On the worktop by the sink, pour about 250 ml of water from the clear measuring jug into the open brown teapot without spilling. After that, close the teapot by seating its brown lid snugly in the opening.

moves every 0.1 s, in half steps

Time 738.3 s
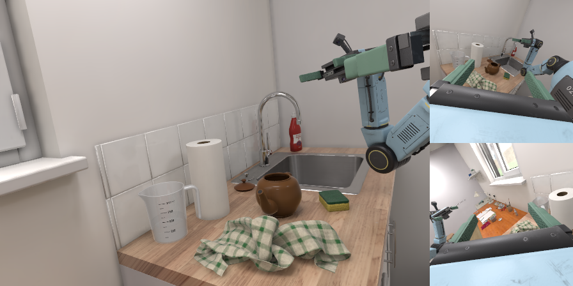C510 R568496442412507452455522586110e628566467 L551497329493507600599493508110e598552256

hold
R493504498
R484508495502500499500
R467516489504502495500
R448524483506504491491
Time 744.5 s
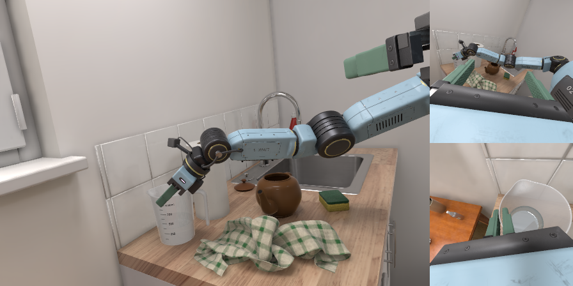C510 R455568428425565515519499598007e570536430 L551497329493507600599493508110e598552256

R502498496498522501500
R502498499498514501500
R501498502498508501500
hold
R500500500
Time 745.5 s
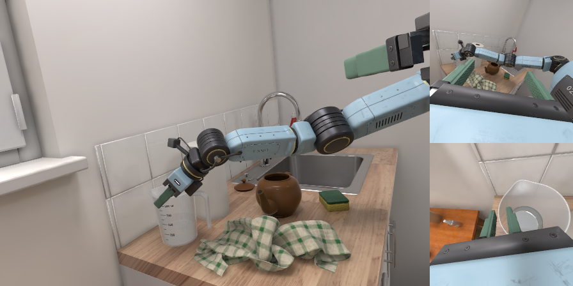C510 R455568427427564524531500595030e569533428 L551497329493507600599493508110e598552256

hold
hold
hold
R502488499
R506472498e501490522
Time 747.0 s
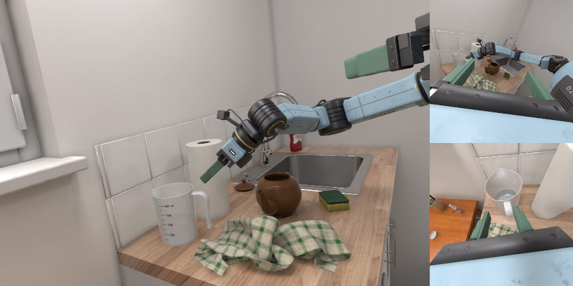C510 R488555428426564522528500596049e587531465 L551497329493507600599493508110e598552256

R538570512499498498500
R517566513
R501548509500498500500
R494528505
R494514502
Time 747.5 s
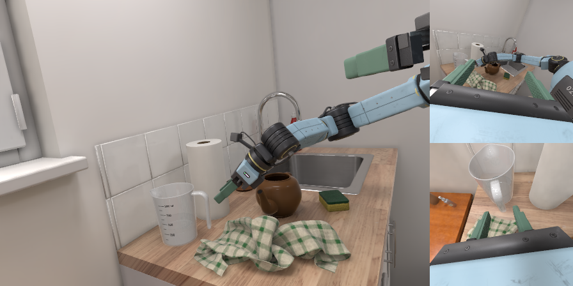C510 R495571431426564520527500596049e592536469 L551497329493507600599493508110e598552256

hold
hold
hold
R494508502
R487518502
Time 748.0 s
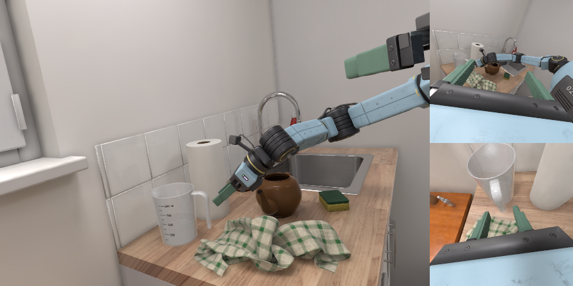C510 R494573431426564520527500596049e592537468 L551497329493507600599493508110e598552256

R477528502
R466536505500498500500
R463538507
R464534509
R469526508
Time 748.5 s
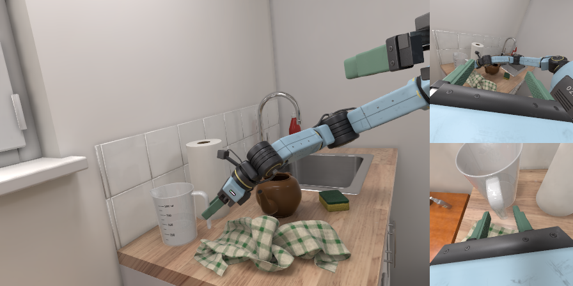C510 R485582433426564520526500597049e589540463 L551497329493507600599493508110e598552256

R475520506
R484514505
R491508501
R496502501
hold
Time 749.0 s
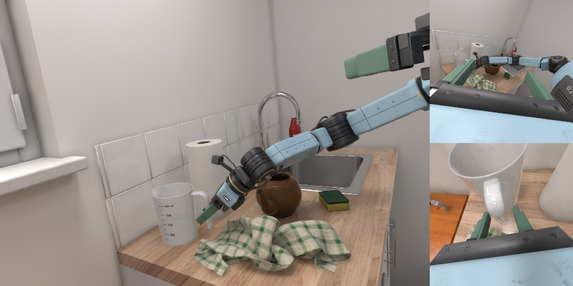C510 R481584434426564520526500597049e587541460 L551497329493507600599493508110e598552256

hold
R500500500500500500460
R501500502500500500460
R501500502500500500460
hold
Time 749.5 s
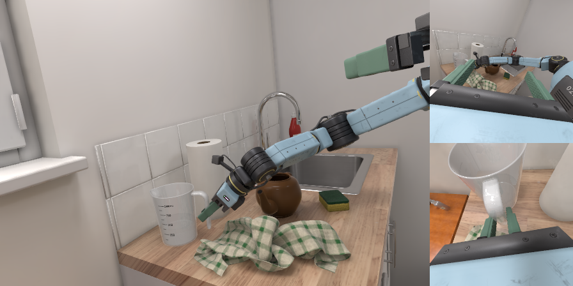C510 R481584434426564520526500597022e587541460 L551497329493507600599493508110e598552256

hold
hold
hold
R500496500
R500490500
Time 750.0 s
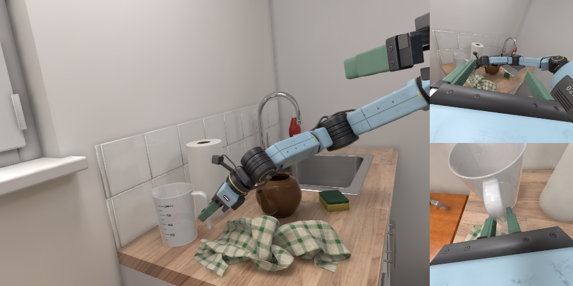C510 R482584434426564520526500597022e587541460 L551497329493507600599493508110e598552256

R500482500
R499474498
R497472500
R500476500
R500484500502500506500
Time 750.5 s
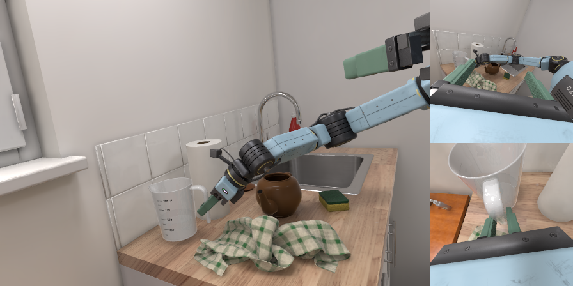C510 R482580434427566519526500597022e586539460 L551497329493507600599493508110e598552256

hold
R500496500502500506500
hold
hold
hold
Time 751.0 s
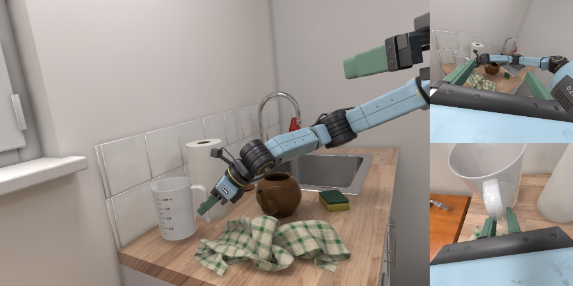C510 R481580434426565520526500597022e587539461 L551497329493507600599493508110e598552256

R502496499501500504500
R502492499
R503484500
R507470500e500486510
R513458498e505482516
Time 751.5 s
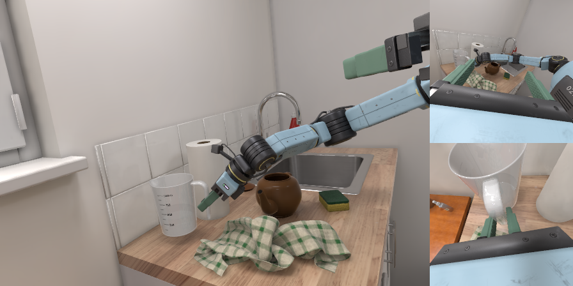C510 R483576434426565520526500597022e587538462 L551497330493507600599493508110e598552256

R522444496e508480521
R532432496
R539420496
R548416495
R559416492501502504500
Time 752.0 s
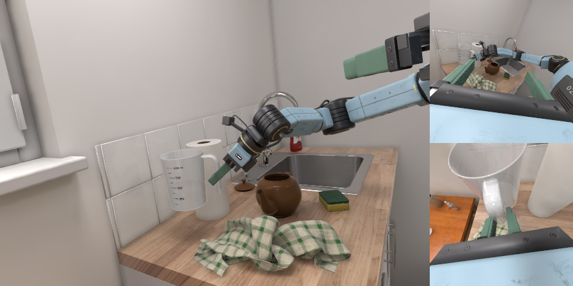C510 R493557433426565520526500597022e590531469 L551497329493507600599493508110e598552256

R566418492501504504500
R571424488500506503500
R574430483497510500500
R576434479496514495500e494474502
R578438478496518491500e482472493
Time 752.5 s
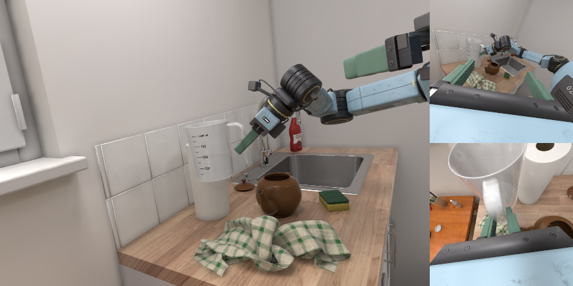C510 R511540429431568525534501594022e592524473 L551497330493507600599493508110e598552256

R581444476495520489500e479464491
R583452474492522486500e477450489
R582460477489522485500e484446495
R581470478488522484500e492428499
R577484483487524482500e502420506 Le502498499
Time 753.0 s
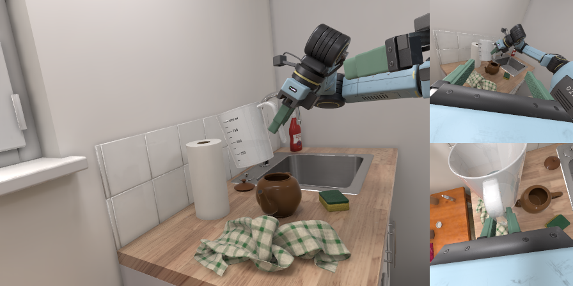C510 R535528423451582531555501584022e587511471 L551497329493507600599493508110e598552256

R572492487487526482500e509430509
R567506491487526482500e509456506
R557512493485524483500e511476509
R549520496484524485500e515490514
R543526498484526485500e518488514
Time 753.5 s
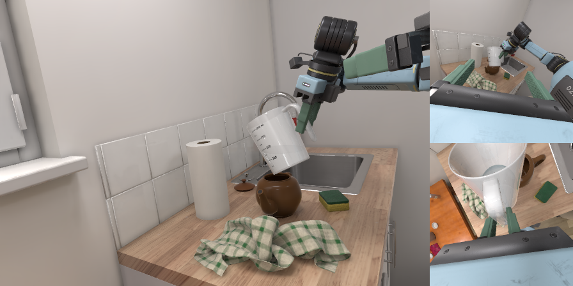C510 R552532421474593525573502568022e591500474 L551497329493507600599493508110e598551256

R537532500482526486500e523492518
R530534503482524486500e526500523
R522538506483522487500
R515538507483522490500
R509532506486520491500
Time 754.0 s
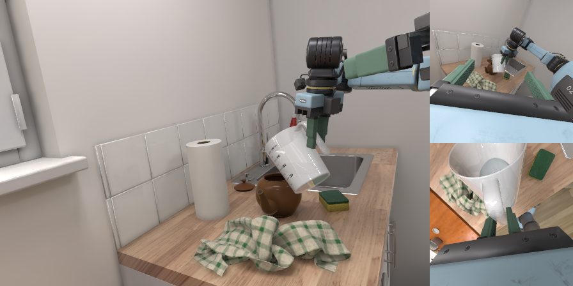C510 R558543422492599510587502549022e598502480 L551497329493507600599493508110e598552256

R505526504490516493500
R502520503492510496500
R500512503496506498500
R500504503499504498500
hold
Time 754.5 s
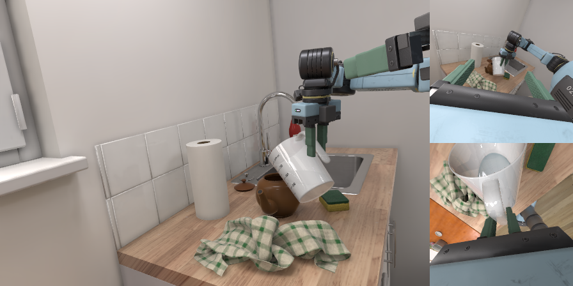C510 R558547423497600505591501542022e601504482 L551497329493507600599493508110e598552256

hold
hold
hold
hold
R500496500502500499500
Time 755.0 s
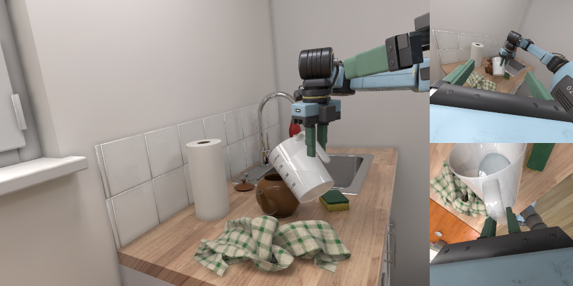C510 R558547423497600505591501542022e601504482 L551497329493507600599493508110e598552256

hold
hold
hold
hold
hold
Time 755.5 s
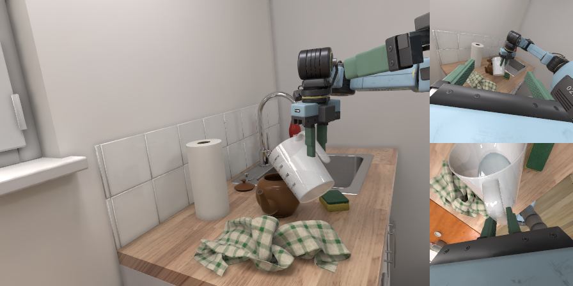C510 R558547423497600505591500542022e600504482 L551497329493507600599493508110e598552256

hold
hold
hold
R500498503496500498500
R497498510489500495500
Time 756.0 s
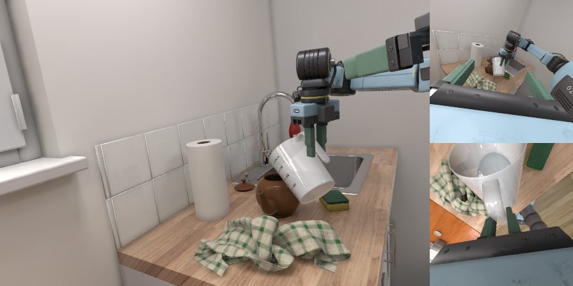C510 R558547423499600501591500542022e601504482 L551497329493507600599493508110e598552256

R496494515484498492500
R496488518483498490500
R493480518481500491500
R493474518481500491500
R495476514485500493500
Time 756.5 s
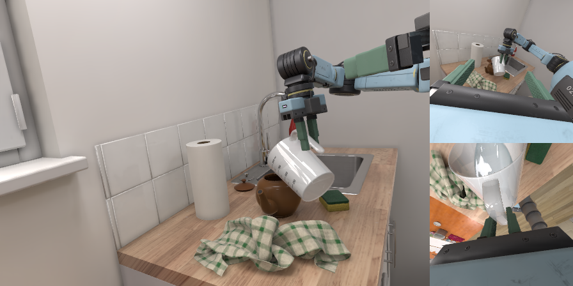C510 R557544428509598483590500543022e607505485 L551497329493507600599493508110e598552256

R495482511489500495500
R498486507493500498500
R498488504496500498500
R498490504496500498500
R498492504496500498500
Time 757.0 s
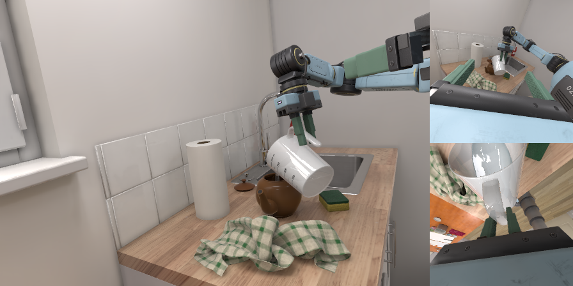C510 R556541429512596476590500543022e608505486 L551497329493507600599493508110e598552256

R498492504496500498500
R498492504496500498500
R498492504496500498500
R498492504496500498500
R501492504497500500500
